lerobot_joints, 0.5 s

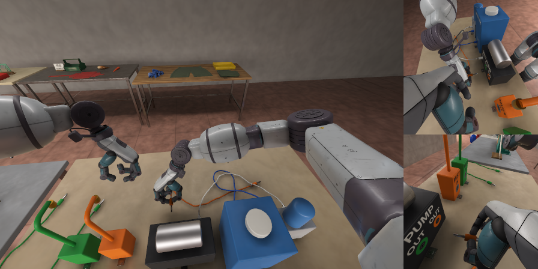R joints 86 26 -106 104 96 -51 -7, 436 91 891, -36 -20 -91, 5 97 -23, 1, tips 24 42 133, 27 71 135, 9 56 78. L joints 108 63 -109 118 110 -74 -22, 448 257 1075, -40 32 -86, -14 90 41, 10, tips 24 -37 133, 26 -80 135, 9 -54 93. Torso joints 559. Base. Camera 125 -10 1548, 75 -9 -65, -11 -99 0
{"right_j1.pos": 85.5, "right_j2.pos": 26.0, "right_j3.pos": -105.8, "right_j4.pos": 104.1, "right_j5.pos": 95.6, "right_j6.pos": -50.6, "right_j7.pos": -6.9, "right_grip.pos": 1, "right_thumb_x.pos": 24.4, "right_thumb_y.pos": 41.7, "right_thumb_z.pos": 132.6, "right_index_x.pos": 27.1, "right_index_y.pos": 70.9, "right_index_z.pos": 134.7, "right_middle_x.pos": 8.9, "right_middle_y.pos": 55.6, "right_middle_z.pos": 78.4, "left_j1.pos": 108.0, "left_j2.pos": 63.2, "left_j3.pos": -109.3, "left_j4.pos": 117.6, "left_j5.pos": 110.3, "left_j6.pos": -73.7, "left_j7.pos": -22.3, "left_grip.pos": 8, "left_thumb_x.pos": 23.9, "left_thumb_y.pos": -36.6, "left_thumb_z.pos": 133.0, "left_index_x.pos": 26.3, "left_index_y.pos": -79.8, "left_index_z.pos": 135.1, "left_middle_x.pos": 8.9, "left_middle_y.pos": -54.2, "left_middle_z.pos": 92.8, "t1.pos": 558.7, "forward.pos": 0.0, "left.pos": 0.0, "turn_left.pos": 0.0}

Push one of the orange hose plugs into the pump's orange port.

{"right_j1.pos": 84.4, "right_j2.pos": 25.2, "right_j3.pos": -107.5, "right_j4.pos": 106.9, "right_j5.pos": 91.0, "right_j6.pos": -45.9, "right_j7.pos": 1.3, "right_grip.pos": 0, "right_thumb_x.pos": 25.5, "right_thumb_y.pos": 49.7, "right_thumb_z.pos": 129.6, "right_index_x.pos": 28.1, "right_index_y.pos": 64.9, "right_index_z.pos": 131.7, "right_middle_x.pos": 8.9, "right_middle_y.pos": 55.6, "right_middle_z.pos": 78.3, "left_j1.pos": 108.1, "left_j2.pos": 63.3, "left_j3.pos": -109.2, "left_j4.pos": 117.6, "left_j5.pos": 110.3, "left_j6.pos": -73.8, "left_j7.pos": -22.3, "left_grip.pos": 8, "left_thumb_x.pos": 23.7, "left_thumb_y.pos": -36.8, "left_thumb_z.pos": 133.0, "left_index_x.pos": 26.3, "left_index_y.pos": -79.7, "left_index_z.pos": 135.1, "left_middle_x.pos": 8.9, "left_middle_y.pos": -54.3, "left_middle_z.pos": 92.1, "t1.pos": 558.3, "forward.pos": -0.1, "left.pos": 0.0, "turn_left.pos": 0.0}
